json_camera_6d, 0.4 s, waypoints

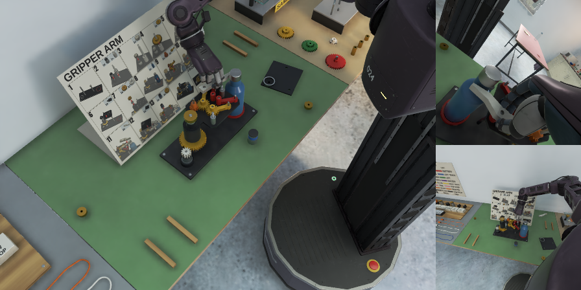R -14 -173 1127, 6 59 81, 65 59 -48, 13, tips 12 25 104, 20 51 105, 5 51 105, -8 35 47, -18 35 43. Base. Camera 1022, 0 -53 -85
{"arm": {"position": [-0.014, -0.173, 1.127], "rotation": [0.755, -0.553, 0.351, 0.653, 0.590, -0.475], "gripper": 0.013, "thumb": [0.012, 0.025, 0.104], "index": [0.020, 0.051, 0.105], "middle": [0.005, 0.051, 0.105], "ring": [-0.008, 0.035, 0.047], "little": [-0.018, 0.035, 0.043]}, "base": [0.000, 0.000, 0.000]}

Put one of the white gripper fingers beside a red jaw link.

{"arm": {"position": [-0.013, -0.171, 1.130], "rotation": [0.763, -0.546, 0.346, 0.644, 0.595, -0.480], "gripper": 0.000, "thumb": [0.014, 0.041, 0.100], "index": [0.019, 0.044, 0.103], "middle": [0.005, 0.045, 0.102], "ring": [-0.008, 0.036, 0.047], "little": [-0.018, 0.036, 0.043]}, "base": [0.000, 0.000, 0.000]}
